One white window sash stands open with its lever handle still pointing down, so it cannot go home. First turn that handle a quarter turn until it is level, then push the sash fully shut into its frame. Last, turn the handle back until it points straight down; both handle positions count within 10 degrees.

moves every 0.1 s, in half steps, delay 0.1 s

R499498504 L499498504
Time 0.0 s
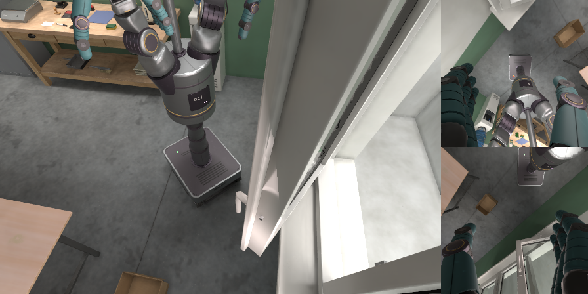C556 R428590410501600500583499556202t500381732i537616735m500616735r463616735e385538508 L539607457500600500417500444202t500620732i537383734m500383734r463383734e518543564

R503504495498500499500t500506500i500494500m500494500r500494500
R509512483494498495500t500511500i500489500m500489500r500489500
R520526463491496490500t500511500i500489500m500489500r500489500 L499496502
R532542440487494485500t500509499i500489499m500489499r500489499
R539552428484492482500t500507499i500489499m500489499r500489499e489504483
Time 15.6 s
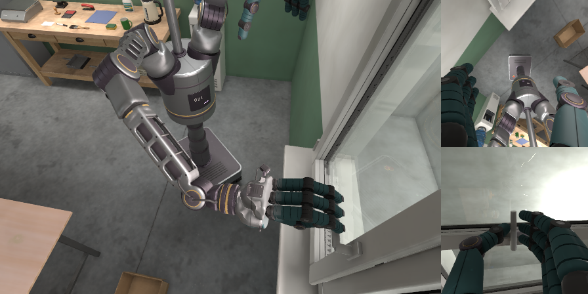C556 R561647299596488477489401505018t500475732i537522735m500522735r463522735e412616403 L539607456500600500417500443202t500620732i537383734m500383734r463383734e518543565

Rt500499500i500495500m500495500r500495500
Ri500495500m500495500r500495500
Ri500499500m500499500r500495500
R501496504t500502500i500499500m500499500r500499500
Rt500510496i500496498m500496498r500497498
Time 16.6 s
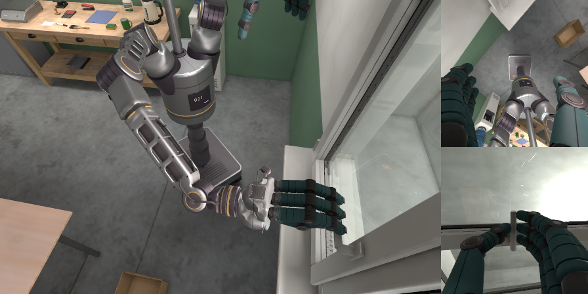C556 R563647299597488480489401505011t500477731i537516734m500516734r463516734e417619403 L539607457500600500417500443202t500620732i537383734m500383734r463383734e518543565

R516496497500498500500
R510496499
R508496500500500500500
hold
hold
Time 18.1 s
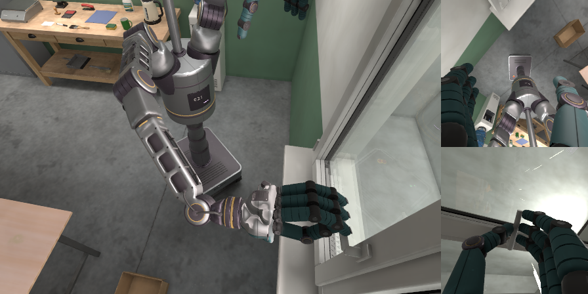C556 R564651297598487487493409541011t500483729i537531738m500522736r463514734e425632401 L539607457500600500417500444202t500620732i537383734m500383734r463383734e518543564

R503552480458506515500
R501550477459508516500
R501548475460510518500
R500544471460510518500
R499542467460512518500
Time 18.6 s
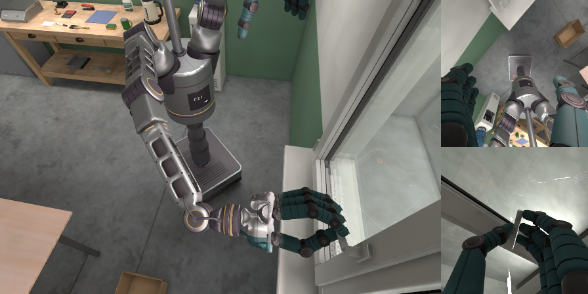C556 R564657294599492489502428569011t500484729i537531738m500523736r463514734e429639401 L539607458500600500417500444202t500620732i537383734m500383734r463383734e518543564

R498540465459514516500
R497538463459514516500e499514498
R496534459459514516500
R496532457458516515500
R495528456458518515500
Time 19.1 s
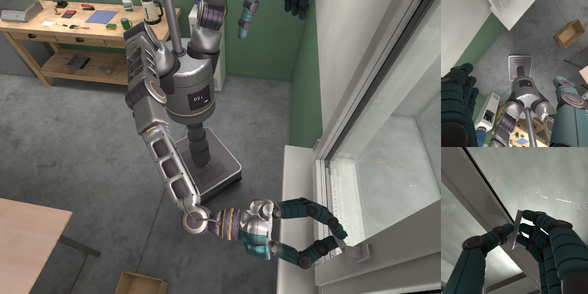C556 R563661290599498486512456589010t500485729i537531738m500523736r463515734e429641400 L539607458500600500417500443202t500620732i537383734m500383734r463383734e518543564

R493522456460518512500
R493520454460518512500
R492516452460518512500
R491512450457518511500i500473492
R490508451457518511500
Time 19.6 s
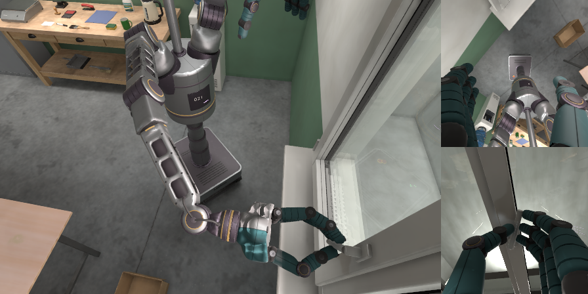C556 R561664285598501479521490597010t500485728i537531738m500523736r463515734e428639400 L539607458500600500417500444202t500620732i537383734m500383734r463383734e518543564

R490504451459520508500
R490500451460520506500
R488496452460518506500
R489494455466516504500
R490492459473516502500
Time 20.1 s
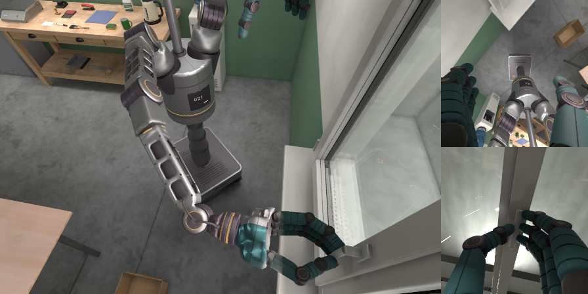C556 R560664280596498471528522593009t500486728i537532738m500524736r463516734e426639400 L539607457500600500418500443202t500620732i537383734m500383734r463383734e518543564

R490492461484514501500
hold
hold
R494496473501510496500t500507497i500479494m500484495r500492497
R495498483513510494500t500502499i500492499m500494499r500497499
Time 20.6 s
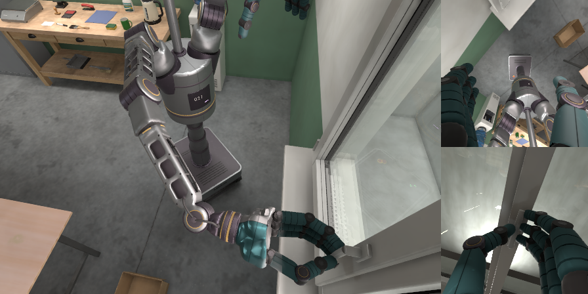C556 R560664279595498469530524592009t500488727i537534739m500525736r463516734e424638400 L539607458500600500417500444202t500620732i537383734m500383734r463383734e518543564

R493498492517508495500t500499500i500501500m500501500r500500499
R488498502519506494500t500498500i500503500m500501500r500499499
R476498511518504497500t500497500i500504500m500501499r500498499e464476498
R460498520514504498500t500497500i500504500m500500499r500497498
R434494524508502500500t500492501i500504499m500504499r500502498 L496496507
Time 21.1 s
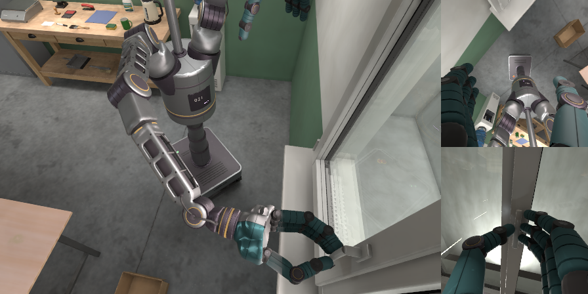C556 R556665280594499465535507593014t500485727i537537739m500527736r463520735e414629399 L540608456500600500418500443202t500620732i537383734m500383734r463383734e518542565

R417494529t500484503i500503497m500508499r500513499
R406494528500496500500t500478504i500505497m500511499r500518501 L498496507
R406496526t500475503i500509497m500514499r500520501
R412496520t500476502i500513498m500516499r500519500
R422496517t500478501i500515499m500516499r500518500
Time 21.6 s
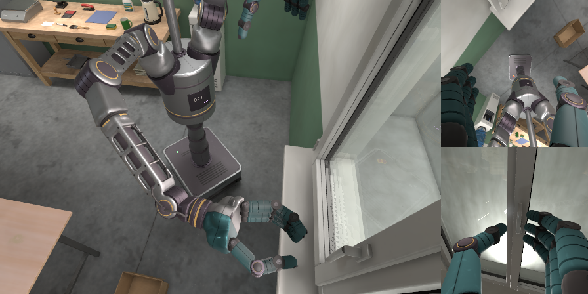C556 R533665286593499464536505593057t500458731i537547735m500543735r463542735e394618402 L539607457500600500418500443202t500620732i537383734m500383734r463383734e518542565

R442496515i500509500m500511500
R460496514i500503500
R483494511
hold
R502496506 L502498506
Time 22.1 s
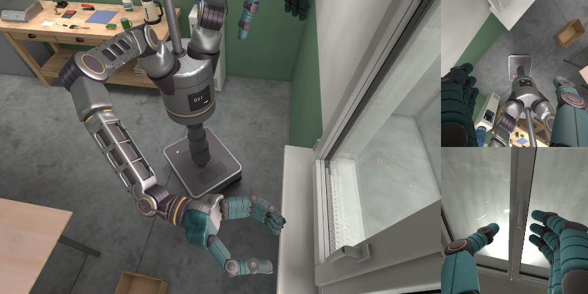C556 R523665288594499465535505593082t500444732i537555735m500554735r463554735e388615404 L539607456500600500417500444202t500620732i537383734m500383734r463383734e518542565

hold
hold
R499496504
R500494506
R500492508
hold
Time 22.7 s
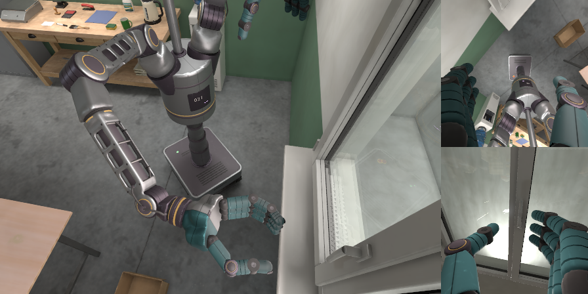C556 R523665288594499465535505594082t500444732i537555735m500554735r463554735e388614404 L539607456500600500417500443202t500620732i537383734m500383734r463383734e518542565

hold
hold
hold
hold
hold
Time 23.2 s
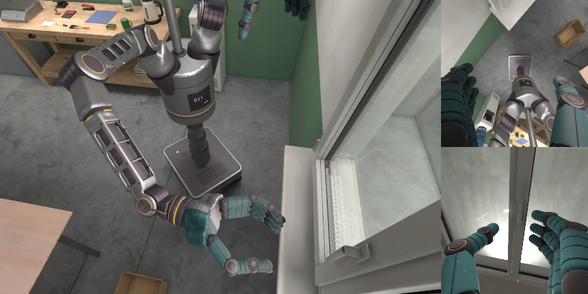C556 R523664288594499465535505594082t500444732i537555735m500554735r463554735e388614404 L539607456500600500418500443202t500620732i537383734m500383734r463383734e518542565

hold
hold
hold
hold
hold
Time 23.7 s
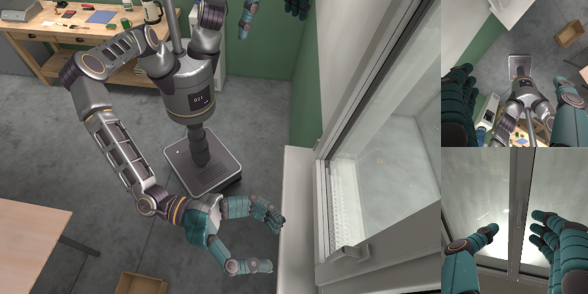C556 R523664288594499465535505594082t500444732i537555735m500554735r463554735e388614404 L539607456500600500418500443202t500620732i537383734m500383734r463383734e518542565

done
